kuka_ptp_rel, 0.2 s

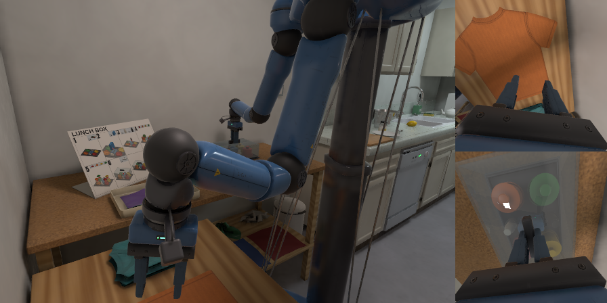R joints 70 26 72 0 -98 76, 255 -694 110, 0 0 -100, 56 -83 -1, 15. L joints 46 15 102 5 -111 -128, 404 529 184, 12 1 -99, 99 10 12, 47. Torso joints 824. Base. Camera 300 868 516, 0 -96 -29, -100 0 2

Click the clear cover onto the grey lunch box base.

R: PTP_REL {A1 0.00, A2 0.02, A3 -0.47, A4 0.00, A5 0.44, A6 0.01}
R: GRIP(0.0)
